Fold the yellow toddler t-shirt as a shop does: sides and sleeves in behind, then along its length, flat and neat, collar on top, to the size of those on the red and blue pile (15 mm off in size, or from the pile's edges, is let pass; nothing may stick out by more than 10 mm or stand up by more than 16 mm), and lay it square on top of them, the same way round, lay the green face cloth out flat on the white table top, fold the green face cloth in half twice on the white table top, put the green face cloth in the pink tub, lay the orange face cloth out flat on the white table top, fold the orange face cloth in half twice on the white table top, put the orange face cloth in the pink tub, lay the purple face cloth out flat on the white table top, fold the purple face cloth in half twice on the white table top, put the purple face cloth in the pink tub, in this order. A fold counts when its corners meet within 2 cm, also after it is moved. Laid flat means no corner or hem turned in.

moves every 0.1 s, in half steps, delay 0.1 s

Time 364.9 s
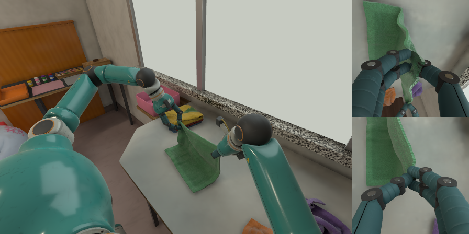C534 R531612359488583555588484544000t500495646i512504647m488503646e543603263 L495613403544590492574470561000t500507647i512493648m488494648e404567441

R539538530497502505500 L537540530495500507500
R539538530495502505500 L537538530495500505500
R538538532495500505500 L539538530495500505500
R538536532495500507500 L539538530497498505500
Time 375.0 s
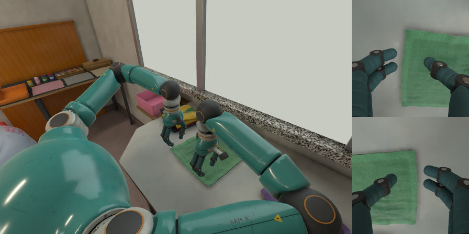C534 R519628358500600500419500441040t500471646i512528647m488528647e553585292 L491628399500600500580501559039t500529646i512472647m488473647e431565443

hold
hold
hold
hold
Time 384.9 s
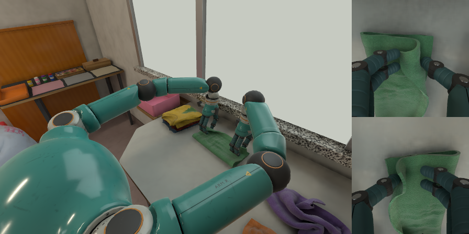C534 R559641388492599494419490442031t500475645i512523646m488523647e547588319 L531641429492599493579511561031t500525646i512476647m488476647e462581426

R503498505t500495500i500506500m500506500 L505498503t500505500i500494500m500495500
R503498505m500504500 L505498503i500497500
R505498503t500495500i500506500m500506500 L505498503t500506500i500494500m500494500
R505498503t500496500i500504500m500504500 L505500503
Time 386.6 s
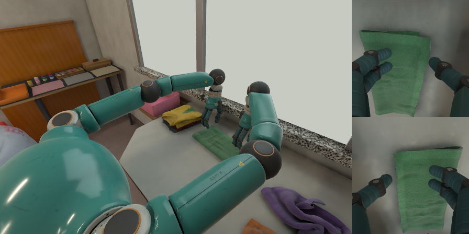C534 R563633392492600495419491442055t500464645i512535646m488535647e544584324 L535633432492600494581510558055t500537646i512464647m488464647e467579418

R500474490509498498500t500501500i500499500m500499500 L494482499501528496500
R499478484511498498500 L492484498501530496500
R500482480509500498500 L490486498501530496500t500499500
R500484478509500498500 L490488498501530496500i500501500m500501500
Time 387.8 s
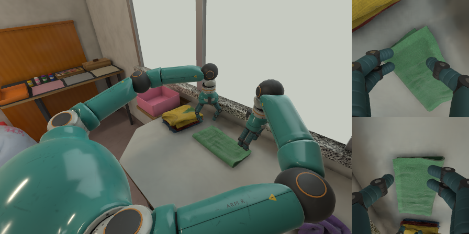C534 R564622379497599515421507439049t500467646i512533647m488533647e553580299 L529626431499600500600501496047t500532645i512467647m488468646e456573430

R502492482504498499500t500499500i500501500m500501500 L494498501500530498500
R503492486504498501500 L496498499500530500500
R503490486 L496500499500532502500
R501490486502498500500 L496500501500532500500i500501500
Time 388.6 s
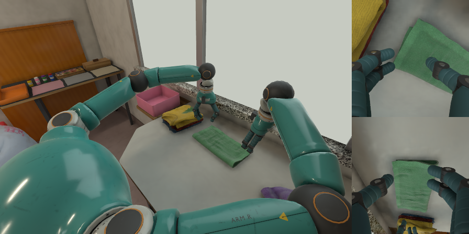C534 R565618373497598521422511438050t500466645i512533647m488533646e555579289 L527625431500600500587500450044t500531645i512469646m488469646e453573433

R503494486 L496500501500532500500t500501500
R503494486502498500500 L498500502500532500500
R502496488504498501500 L498498502500530500500
R502498490 L498498502500530500500t500499500
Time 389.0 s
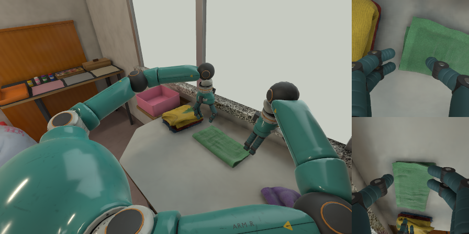C534 R565616370497597523423513437050t500466645i512533647m488533646e555579285 L526625432500600500573500431045t500532646i512470646m488470646e453573433

R502498490502500500500 L500500500500530500500
R501498494 L500500500500518500500
hold
L500500500
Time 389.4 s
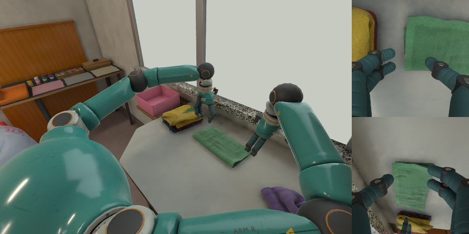C534 R566616368497597525423514437050t500466645i512533647m488533646e555579282 L526625432500600500560500420044t500531646i512470646m488470646e452573434

L500500500500500500500
L500502498
R495508507501500496500 L500506492
R487516516499502494500 L497512485
R480524520495504493500 L496514481
R479526524496504491500 L494518476
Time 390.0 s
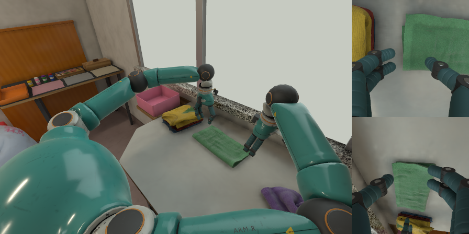C534 R564618370499597525423515438050t500466645i512533647m488533646e555579283 L526626430500600500560500420044t500531646i512470646m488470646e452574434

R476530528496504491500 L495520475e497500504
R476532530496504491500 L495520473
R474532529496506489500 L496518471
R474530529496506489500 L494522470
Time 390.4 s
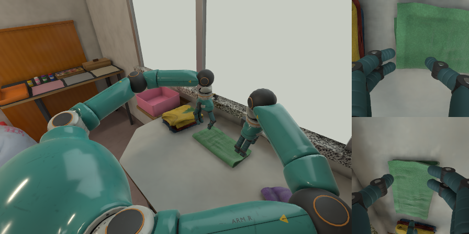C534 R559624376507597521423519439050t500466645i512533647m488533646e555581289 L525630424500600500560500420044t500531646i512470646m488470646e452574434

R476530528494504491500 L495520473
R479528524496504491500 L495518475
R482524521498504491500 L496516479
R484522517497504493500 L497514483
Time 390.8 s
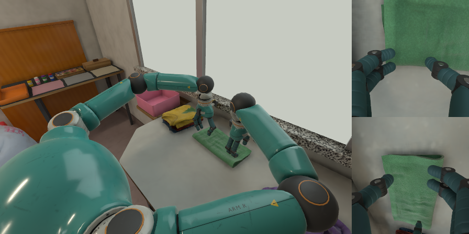C534 R554631382515597518422523441050t500466645i512533647m488533646e554583297 L524635418500600500560500420044t500531646i512470646m488470646e452576435

R490526510 L498520489
R497530504 L499526496
R500528500 L500524498
R500522500 L500518500
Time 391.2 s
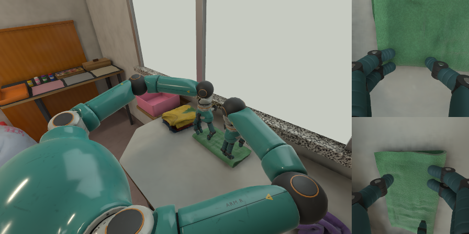C534 R552636384519597516422525443050t500466645i512533647m488533646e554585300 L523639416500600500560500420044t500531646i512470646m488470646e452578435

R500514500 L500512500
hold
R498500500 L496502499
R496500497 L493500496
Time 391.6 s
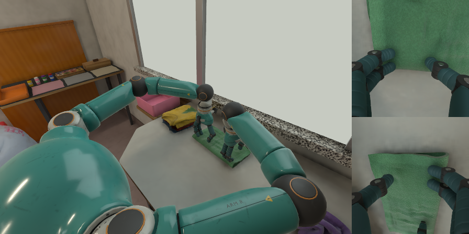C534 R552640384518597516422524442050t500466645i512533647m488533646e554587300 L524642416500600500560500420044t500531646i512470646m488470646e452579435

R496500497 L491500496
R497500495 L491500494
R497500495 L491500494
R496500497 L489500496
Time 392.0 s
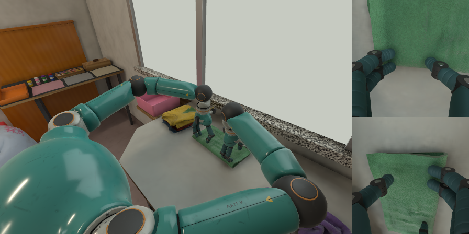C534 R551640383519597516422525442050t500466645i512533647m488533646e554587300 L522642415500600500560500420044t500531646i512470646m488470646e451579436

R495500497 L489500496
R495500497 L491500494
R496500497 L493500495
R498500498 L495500497
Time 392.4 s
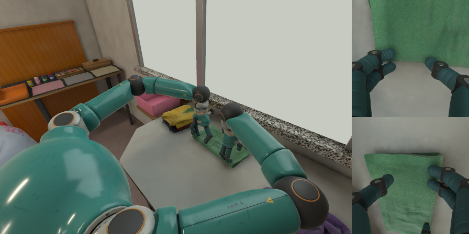C534 R550640383519597516422525442050t500466645i512533647m488533646e554587299 L520642413500600500560500420044t500531646i512470646m488470646e450579437

hold
L498500500
hold
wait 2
R500492502 L504490501
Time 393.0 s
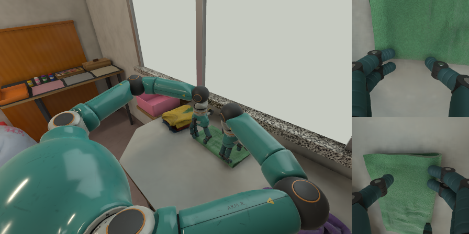C534 R550640382518597516422525443050t500466645i512533647m488533646e554587299 L519642413500600500560500420044t500531646i512470646m488470646e449579437

R504484503 L507482504
R509486506 L517484507
R513494509 L526494513
R512500513e498492510 L529500516
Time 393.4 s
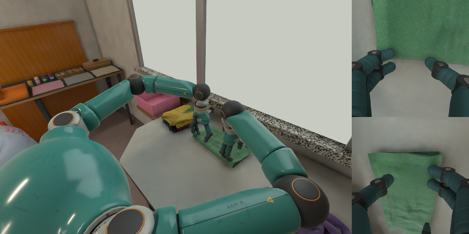C534 R551637383519597516422525443050t500466645i512533647m488533646e554586299 L521639414500600500560500420044t500531646i512470646m488470646e450578436

R514502513 L527504516
R509510508 L518512510
R504516503 L507518505
R502518500 L502518502
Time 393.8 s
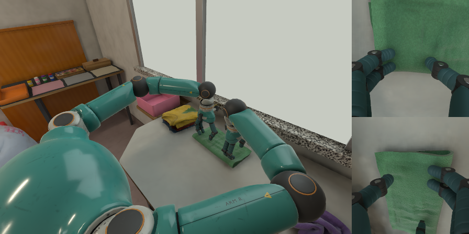C534 R554638385518597516422524442050t500466645i512533647m488533646e553586301 L526640417500600500560500420044t500531646i512470646m488470646e454579434

R500514500 L500512500
R500510500 L500508498
hold
R498500498 L496500497
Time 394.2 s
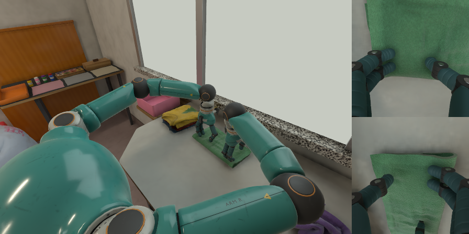C534 R554641385518597516422524442050t500466645i512533647m488533646e553587301 L526643417500600500560500420044t500531646i512470646m488470646e454581434

R496500497 L493498496
R495500495 L493498496
L493500496
R496500497 L493500496
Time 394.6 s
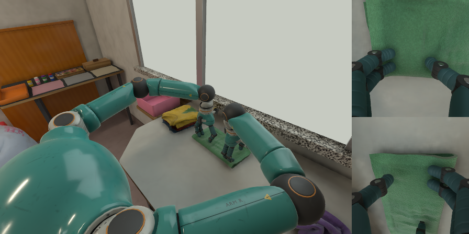C534 R553641385519597516422525442050t500466645i512533647m488533646e554587301 L525643417500600500560500420044t500531646i512470646m488470646e453581434

R496500497 L493500496
L495500497
hold
hold
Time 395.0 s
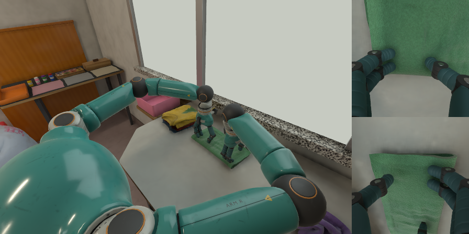C534 R553641384519597516422525443050t500466645i512533647m488533646e554587300 L524643416500600500560500420044t500531646i512470646m488470646e452581435

R496500497 L498502498
R495502495 L495502495
R491502492 L489502494
R487500491 L485500491
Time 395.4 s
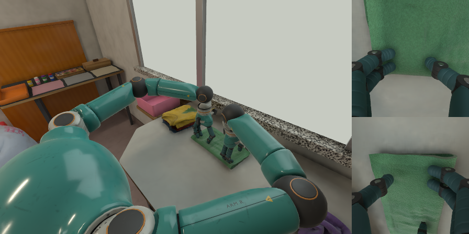C534 R552641383519597516422525442050t500466645i512533647m488533646e554587300 L523643415500600500560500420044t500531646i512470646m488470646e452581435

R484500489 L484500487
R482500486 L484500487
R483500484 L482500486
R483500484 L482500486e493490505
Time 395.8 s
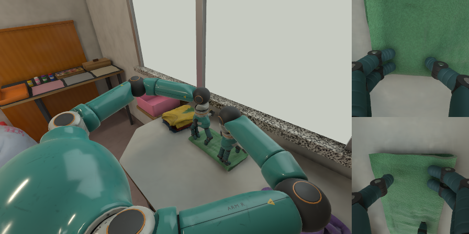C534 R548641381519597516422525443050t500466645i512533647m488533646e554587298 L519643412500600500560500420044t500531646i512470646m488470646e450580437

R484500487 L484500487
R488500489 L488500489
R493502495 L493502495
R496500499 L498500498
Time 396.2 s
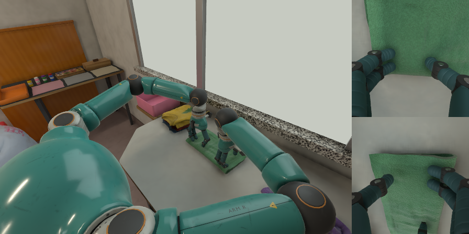C534 R545641378519597517422525442050t500466645i512533647m488533646e554587296 L516643410500600500560500420044t500531646i512470646m488470646e448579438

R500492500 L500492500
R500482500 L500482500
R500472500 L500470500
R502466500 L502466500500502500500
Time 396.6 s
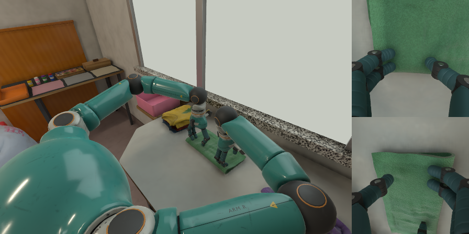C534 R545639378518597516422525442050t500466645i512533647m488533646e554586296 L516641410500600500560500420044t500531646i512470646m488470646e448578438

R505472495500498502500 L505472505500514500500
R510482492501498504500 L510480510500526500500t500499500
R514484491503498505500 L514486511500532500500i500501500m500501500
R515482487503496505500 L514488513500532500500
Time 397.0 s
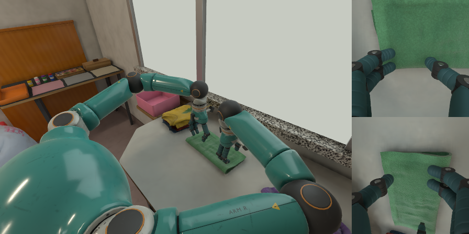C534 R547633377516597517422523442050t500466645i512533647m488533646e554584295 L518635411500600500549500413043t500530646i512470646m488470646e448576437

R517480485503496507500 L512488513500532500500
R517480485502496509500 L512488513500534500500t500499500
R520480484502498509500 L512488511500534500500t500500499
R522478484505496507500 L512490511500532500500t500499500
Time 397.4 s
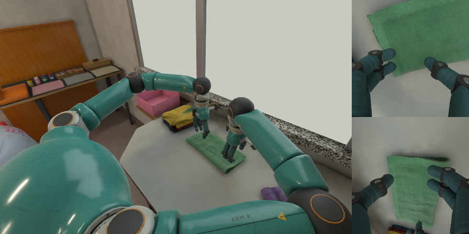C534 R550629374511598519422520440050t500466645i512533647m488533646e555582289 L520633414500600500525500403042t500530646i512471646m488471646e450575436

R522476484505496507500 L512490511500532500500i500501500m500501500
R520476484505496507500 L512492513500532500500
R520478484503496507500 L512494513500532500500
R520480484503496507500 L512496513500532498500t500499500
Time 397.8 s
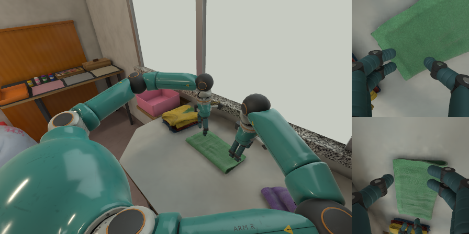C534 R555624370505597523423518439050t500466645i512533647m488533646e555581284 L523631416499600500501500400041t500529646i512471646m488471646e451575435

R517480485503498507500 L512498511500532500500t500500499i500501500m500501500
R515480487503498507500 L512500511500532500500t500499500m500500501
R514484489503498507500 L512500511498532500500t500501500m500501500
R512488492503498505500 L512500511498532502500t500500501
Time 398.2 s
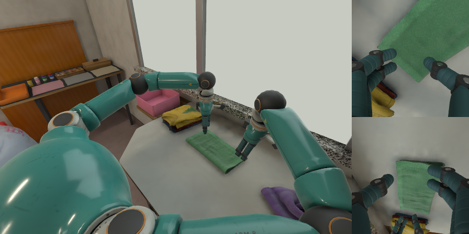C534 R558620367499597525423515438050t500466645i512533647m488533646e555580280 L526630419500600499477499403039t500528645i512472646m488471647e453576434

R507494495502498502500 L510500510498532502500
L510500510496532501500t500499500
L512500513496532501500i500501500m500501500
L512500511498532502500t500498499i500501500m500501500
